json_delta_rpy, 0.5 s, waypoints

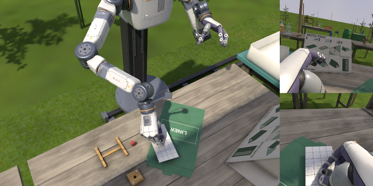R 734 -358 52, 29 32 -90, 74 -67 0, 5, tips 16 32 124, 16 60 126, 6 44 65, -10 41 58, -22 41 53. L 508 67 246, 54 -64 -54, -84 -41 -36, 96, tips 15 12 123, 21 -106 124, 4 -106 125, -13 -107 122, -28 -104 102. Base. Camera 1143 -702 923, -58 34 -74, 52 86 -1

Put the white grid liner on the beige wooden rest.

{"right": {"position": {"x": -42.1, "y": -120.1, "z": 29.7}, "rotation": {"roll": 0.3, "pitch": 0.2, "yaw": -30.2}, "grip": 0.00, "thumb": {"thumb_x": 0.1, "thumb_y": 6.9, "thumb_z": -1.3}, "index": {"index_x": 1.0, "index_y": -7.2, "index_z": -2.1}, "middle": {"middle_x": -0.1, "middle_y": 0.0, "middle_z": -0.2}, "ring": {"ring_x": 0.0, "ring_y": 0.3, "ring_z": -0.4}, "little": {"little_x": 0.3, "little_y": 0.0, "little_z": 0.0}}, "left": {"position": {"x": 0.0, "y": 0.1, "z": -0.1}}}
